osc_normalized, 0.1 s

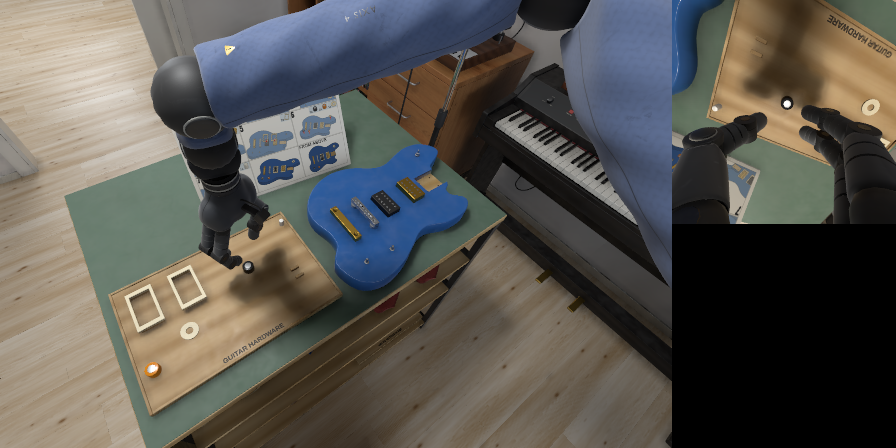R 741 62 103, 0 -1 -100, -51 86 0, 44, tips 0 -34 177, 15 32 178, -15 32 178. Base. Camera 328 86 699, 51 -30 -81, -44 -90 5

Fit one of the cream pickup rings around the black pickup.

[-0.002, 0.163, -0.028, 0.004, -0.004, -0.124, 0.42, 0.000, 0.000, 0.000, 0.000, 0.000, 0.000, 0.000, 0.000, 0.000, 0.000, 0.000, 0.000]
